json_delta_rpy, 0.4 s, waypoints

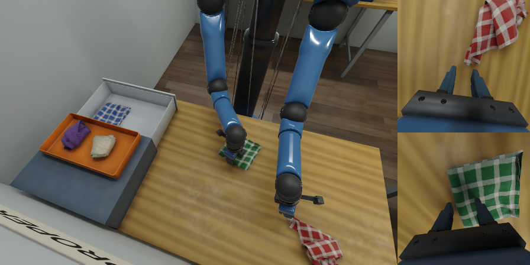R 491 42 35, -7 5 -100, -95 30 9, 51. L 651 306 68, 2 33 -94, 100 -7 0, 36. Base. Camera 909 60 885, -49 -22 -84, -35 94 -4

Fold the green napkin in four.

{"right": {"position": {"x": 0.1, "y": 0.0, "z": -1.9}, "rotation": {"roll": 0.0, "pitch": -0.1, "yaw": 0.1}}, "left": {"position": {"x": 4.6, "y": 2.3, "z": -1.7}, "rotation": {"roll": 0.0, "pitch": -0.3, "yaw": 0.0}}, "base": {"forward": -0.2, "left": 0.0, "turn_left": 0.0}}
